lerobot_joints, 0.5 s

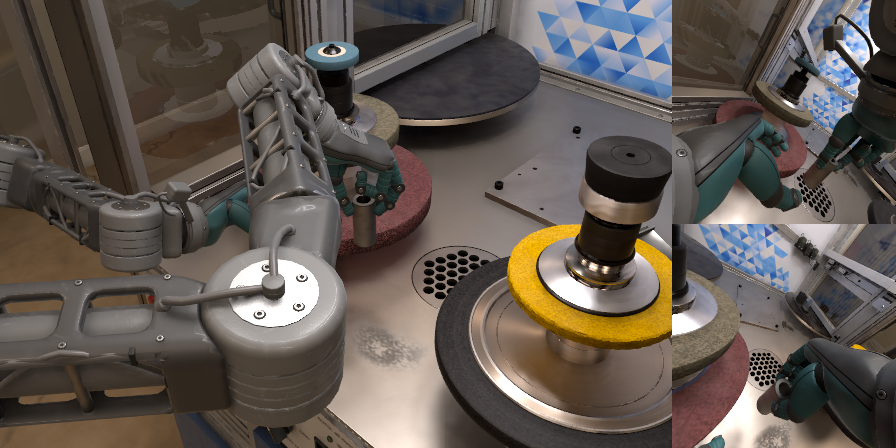R joints 85 45 -82 102 49 -94 87, 610 -234 179, 3 -1 -100, 82 -57 3, 24, tips 15 27 125, 25 66 126, 6 65 125, -10 42 56. L joints 54 2 -81 98 -16 -88 152, 539 -175 157, 65 -65 -40, -71 -71 0, 58, tips 15 -10 124, 24 -83 125, 6 -83 125, -10 -40 66. Torso joints 336. Camera 109 -721 680, 54 58 -61, 72 -70 -4
{"right_j1.pos": 85.0, "right_j2.pos": 45.4, "right_j3.pos": -82.2, "right_j4.pos": 101.7, "right_j5.pos": 48.7, "right_j6.pos": -93.9, "right_j7.pos": 87.3, "right_grip.pos": 25, "right_thumb_x.pos": 14.7, "right_thumb_y.pos": 26.7, "right_thumb_z.pos": 124.6, "right_index_x.pos": 24.7, "right_index_y.pos": 65.9, "right_index_z.pos": 125.7, "right_middle_x.pos": 5.6, "right_middle_y.pos": 65.0, "right_middle_z.pos": 125.1, "right_ring_x.pos": -9.9, "right_ring_y.pos": 42.4, "right_ring_z.pos": 55.9, "left_j1.pos": 54.0, "left_j2.pos": 2.1, "left_j3.pos": -80.6, "left_j4.pos": 98.0, "left_j5.pos": -15.7, "left_j6.pos": -87.7, "left_j7.pos": 152.4, "left_grip.pos": 60, "left_thumb_x.pos": 15.1, "left_thumb_y.pos": -10.4, "left_thumb_z.pos": 124.2, "left_index_x.pos": 23.7, "left_index_y.pos": -83.5, "left_index_z.pos": 125.2, "left_middle_x.pos": 6.3, "left_middle_y.pos": -82.9, "left_middle_z.pos": 125.4, "left_ring_x.pos": -9.8, "left_ring_y.pos": -40.2, "left_ring_z.pos": 65.6, "t1.pos": 335.9}

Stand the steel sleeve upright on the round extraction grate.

{"right_j1.pos": 81.8, "right_j2.pos": 45.4, "right_j3.pos": -82.5, "right_j4.pos": 82.4, "right_j5.pos": 53.7, "right_j6.pos": -67.3, "right_j7.pos": 55.7, "right_grip.pos": 9, "right_thumb_x.pos": 17.1, "right_thumb_y.pos": 49.1, "right_thumb_z.pos": 117.6, "right_index_x.pos": 22.6, "right_index_y.pos": 53.9, "right_index_z.pos": 122.3, "right_middle_x.pos": 5.7, "right_middle_y.pos": 55.8, "right_middle_z.pos": 121.6, "right_ring_x.pos": -9.9, "right_ring_y.pos": 42.0, "right_ring_z.pos": 56.5, "left_j1.pos": 53.0, "left_j2.pos": 7.0, "left_j3.pos": -82.0, "left_j4.pos": 107.1, "left_j5.pos": -16.2, "left_j6.pos": -92.0, "left_j7.pos": 152.7, "left_grip.pos": 60, "left_thumb_x.pos": 15.2, "left_thumb_y.pos": -10.6, "left_thumb_z.pos": 124.1, "left_index_x.pos": 23.6, "left_index_y.pos": -83.6, "left_index_z.pos": 125.2, "left_middle_x.pos": 6.3, "left_middle_y.pos": -83.3, "left_middle_z.pos": 125.3, "left_ring_x.pos": -9.8, "left_ring_y.pos": -40.1, "left_ring_z.pos": 65.8, "t1.pos": 335.8}
